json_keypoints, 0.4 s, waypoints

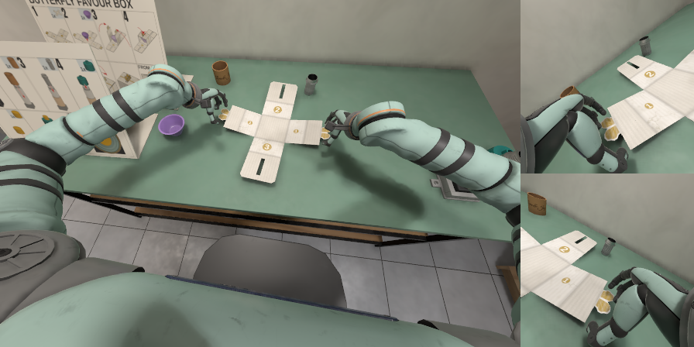R 518 -119 53, 3 31 -95, 99 -10 0, 42, tips 13 3 98, 13 78 100, 5 36 62. L 553 212 52, -3 -27 -96, -99 10 0, 42, tips 13 -3 98, 13 -78 100, 5 -36 62. Base. Camera 155 12 495, 41 9 -91, 15 -99 -3
{"right": {"points": [514.7, -156.1, 166.6, 487.3, -115.9, 52.6, 549.1, -122.4, 52.4], "thumb": [13.1, 2.6, 97.9], "index": [13.1, 78.3, 100.3], "middle": [5.1, 36.4, 62.1]}, "left": {"points": [556.5, 244.3, 167.5, 522.1, 214.8, 52.1, 583.9, 208.5, 52.0], "thumb": [13.1, -2.5, 98.1], "index": [13.1, -78.1, 100.1], "middle": [5.0, -36.5, 62.2]}, "base": [0.0, 0.0, 0.000]}

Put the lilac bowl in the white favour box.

{"right": {"points": [514.4, -157.3, 168.5, 487.5, -115.9, 54.9, 548.8, -122.3, 54.8], "thumb": [13.1, 2.5, 97.8], "index": [12.6, 76.6, 99.4], "middle": [5.1, 36.5, 61.5]}, "left": {"points": [556.7, 247.3, 168.9, 522.2, 215.3, 54.3, 583.7, 209.1, 54.2], "thumb": [13.3, -2.6, 98.0], "index": [12.9, -76.8, 99.0], "middle": [5.0, -36.6, 61.8]}, "base": [-0.1, -0.1, 0.000]}
